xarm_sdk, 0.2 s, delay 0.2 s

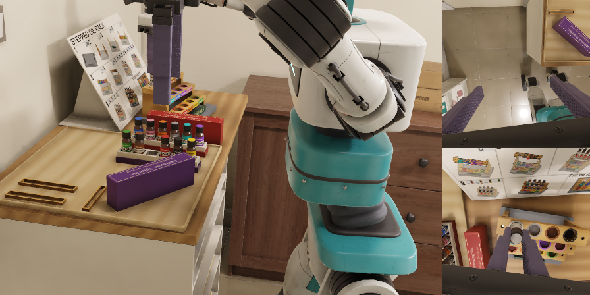R 506 -524 166, 1 0 -100, -32 -95 0, 20. L 369 239 368, 0 0 -100, 0 -100 0, 128. Base. Camera 267 1065 631, 1 -91 -41, -100 -4 6
right.set_servo_cartesian([506.4, -524.0, 165.5, -179.8, -0.8, -18.6])
right.set_gripper_position(135)
left.set_servo_cartesian([369.4, 238.5, 368.2, 180.0, 0.0, 0.1])
left.set_gripper_position(850)
base.move(0.0, 0.0, 0.0)

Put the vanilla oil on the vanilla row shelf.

right.set_servo_cartesian([506.6, -523.9, 156.9, -179.8, -0.8, -18.6])
right.set_gripper_position(57)
left.set_servo_cartesian([369.7, 238.7, 368.0, 180.0, 0.0, 0.1])
